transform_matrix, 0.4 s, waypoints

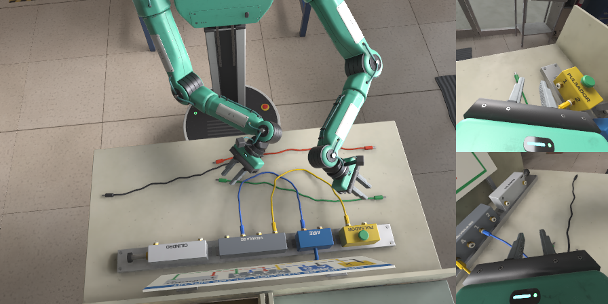R 624 -33 121, 47 -68 -57, -83 -56 -1, 33. L 713 414 115, 41 71 -57, 87 -49 1, 33. Base. Camera 1094 -21 1326, -42 -1 -91, 8 100 -4
right matrix: 0.311 -0.828 0.467 0.624 -0.478 -0.561 -0.676 -0.033 0.821 -0.013 -0.570 0.121; gripper: 0.033
left matrix: 0.276 0.869 0.411 0.713 0.503 -0.495 0.709 0.414 0.819 0.011 -0.574 0.115; gripper: 0.033
base: 0.000 0.000 0.000

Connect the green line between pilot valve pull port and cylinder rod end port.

right matrix: 0.208 -0.928 0.309 0.584 -0.531 -0.373 -0.761 -0.076 0.821 -0.006 -0.571 0.088
left matrix: 0.100 0.984 0.148 0.703 0.566 -0.179 0.805 0.433 0.818 0.004 -0.575 0.088
